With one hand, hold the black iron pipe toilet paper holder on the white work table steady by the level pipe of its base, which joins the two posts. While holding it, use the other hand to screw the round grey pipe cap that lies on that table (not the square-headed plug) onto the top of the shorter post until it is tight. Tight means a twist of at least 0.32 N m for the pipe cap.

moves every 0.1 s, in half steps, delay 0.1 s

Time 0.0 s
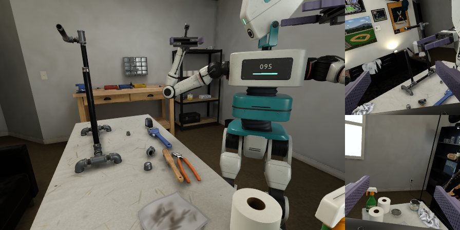C515 R517466454499507400400499501128e495533523 L605455418401507514515509598128e692514375

hold
R500506500 L500506500
R500518500e500518500 L500518500e500518500
R500534500e500534500 L500534500e500534500
R500546500e501546498 L500546500e502546501
R500550500e504552495 L500550500e503552503
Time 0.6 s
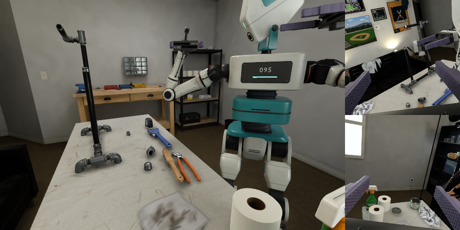C515 R517474454499507400400499501128e496541523 L605462418401507514514509599128e693522375

R500544500e501544498 L500542500e500544500
R500540500e500540500 L500540500e500540500
R500538500e499536502 L500538500e500538500
R500532500e496530505 L500532500e498532499
R500520500e495516506 L500520500e495518496
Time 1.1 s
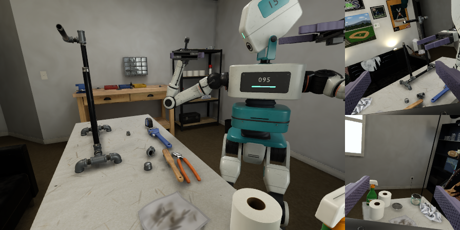C515 R517485454499507400400499501128e496552523 L605473418401507514514509598128e693533375

R500506500 L500506500e497504497
hold
hold
hold
hold
R497508497502500501482
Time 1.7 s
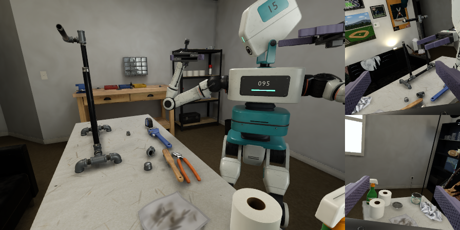C515 R517485454499507400400499501128e495552524 L605474418401507514515509598128e692533375

R495518496503498503464
R491530492506496502500
R488540490510494503460
R485550487512494505460
R481562485513492506460
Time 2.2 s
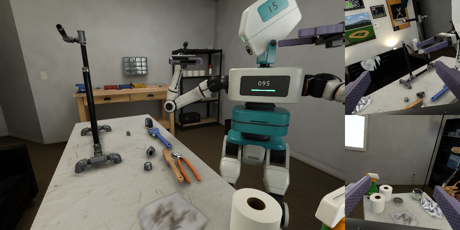C515 R514493452502513401400497497103e498559522 L605474418401507514515509598128e692533375

R476576483516490508464
R471586479519490508500
R468596476524490509500
R469602475526488509500e531530513
R470606473528490507500e534518538
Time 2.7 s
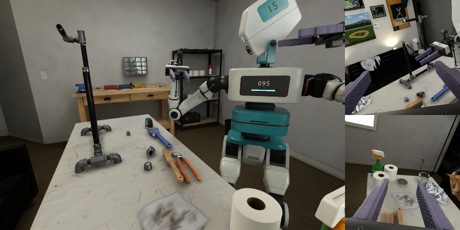C515 R507516447511531405401491486056e506570521 L605474418401507514514509599128e692533375

R469608472528492507500e527508540
R470606470529494506500e516502528
R471606469530496504500
R474606468530498504500
R474604468532498503500
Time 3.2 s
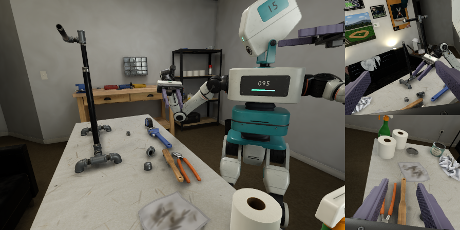C515 R499546438516556418403492476056e511571529 L605474418401507514514509599128e692533375

R477598471532500503500
R479588472529502503500
R482576475524502502500
R484564479522502502500
R487552481517502501500
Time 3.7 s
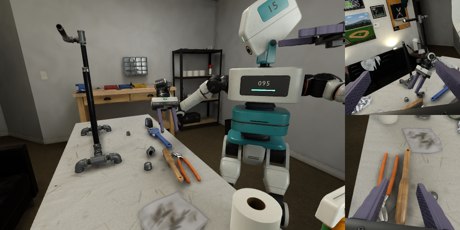C515 R494571431516576436404498473056e505564529 L605474418401507514514509599128e692533375

R490540487513502500500
R492528491510502500500
R495518493507502501500
R498510496
R498502499
